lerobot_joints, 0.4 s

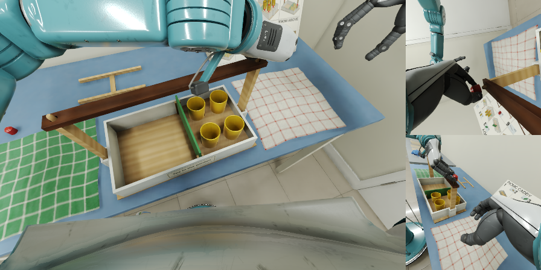R joints 91 70 -63 77 124 -93 -28, 462 -380 266, -32 27 -91, 65 76 0, 52, tips 15 13 124, 21 80 125, 4 80 125. L joints 102 9 -83 113 45 -57 -5, 454 -155 280, 78 -20 -59, 24 97 -1, 9, tips 15 -31 124, 15 -64 125, 7 -45 64. Torso joints 277. Base. Camera 145 -5 492, 47 -4 -88, -8 -100 0
{"right_j1.pos": 90.8, "right_j2.pos": 70.2, "right_j3.pos": -62.6, "right_j4.pos": 76.8, "right_j5.pos": 124.2, "right_j6.pos": -93.0, "right_j7.pos": -28.2, "right_grip.pos": 54, "right_thumb_x.pos": 14.7, "right_thumb_y.pos": 13.4, "right_thumb_z.pos": 124.3, "right_index_x.pos": 21.4, "right_index_y.pos": 80.3, "right_index_z.pos": 125.2, "right_middle_x.pos": 4.2, "right_middle_y.pos": 80.2, "right_middle_z.pos": 125.3, "left_j1.pos": 101.5, "left_j2.pos": 8.8, "left_j3.pos": -82.6, "left_j4.pos": 112.7, "left_j5.pos": 44.6, "left_j6.pos": -56.7, "left_j7.pos": -5.3, "left_grip.pos": 9, "left_thumb_x.pos": 15.0, "left_thumb_y.pos": -30.9, "left_thumb_z.pos": 124.3, "left_index_x.pos": 15.1, "left_index_y.pos": -64.1, "left_index_z.pos": 125.2, "left_middle_x.pos": 6.6, "left_middle_y.pos": -44.9, "left_middle_z.pos": 64.4, "t1.pos": 276.6, "forward.pos": 0.0, "left.pos": 0.0, "turn_left.pos": 0.0}

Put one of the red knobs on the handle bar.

{"right_j1.pos": 90.8, "right_j2.pos": 70.2, "right_j3.pos": -62.6, "right_j4.pos": 76.9, "right_j5.pos": 124.2, "right_j6.pos": -93.0, "right_j7.pos": -28.1, "right_grip.pos": 54, "right_thumb_x.pos": 14.8, "right_thumb_y.pos": 12.7, "right_thumb_z.pos": 124.2, "right_index_x.pos": 21.4, "right_index_y.pos": 80.5, "right_index_z.pos": 125.2, "right_middle_x.pos": 4.2, "right_middle_y.pos": 80.3, "right_middle_z.pos": 125.3, "left_j1.pos": 101.0, "left_j2.pos": 9.0, "left_j3.pos": -82.9, "left_j4.pos": 112.9, "left_j5.pos": 44.0, "left_j6.pos": -56.6, "left_j7.pos": -5.1, "left_grip.pos": 0, "left_thumb_x.pos": 15.3, "left_thumb_y.pos": -37.7, "left_thumb_z.pos": 122.7, "left_index_x.pos": 15.6, "left_index_y.pos": -58.0, "left_index_z.pos": 123.6, "left_middle_x.pos": 6.6, "left_middle_y.pos": -44.9, "left_middle_z.pos": 64.3, "t1.pos": 276.6, "forward.pos": 0.0, "left.pos": 0.0, "turn_left.pos": 0.0}
